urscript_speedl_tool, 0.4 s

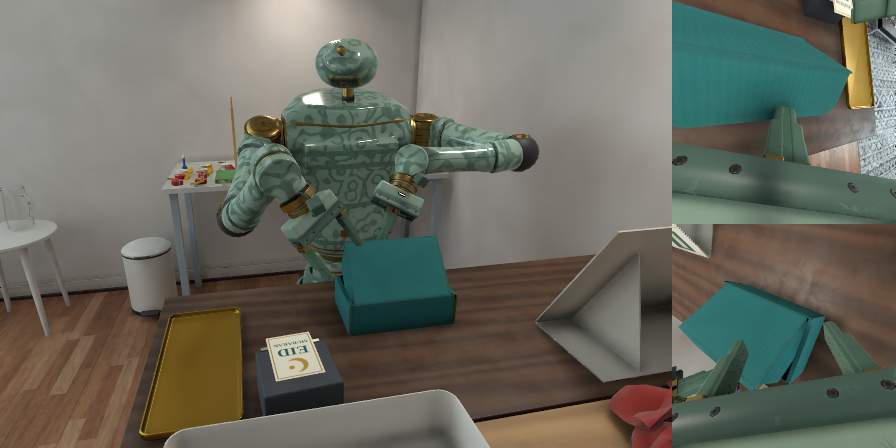R 11 346 771, 57 82 3, -63 46 -63, 84. L 104 370 927, -39 72 -57, -90 -42 10, 0. Base. Camera 518, 0 34 94, 100 0 0

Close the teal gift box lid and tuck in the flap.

speedl(in_tool([0.061, -0.071, 0.168, 0.25, -0.05, -0.11]), a=5) # right
rq_move(59) # right
speedl(in_tool([0.001, -0.001, 0.001, 0.00, 0.01, 0.00]), a=5) # left
rq_move(255) # left
set_base([0.000, 0.000, 0.000])
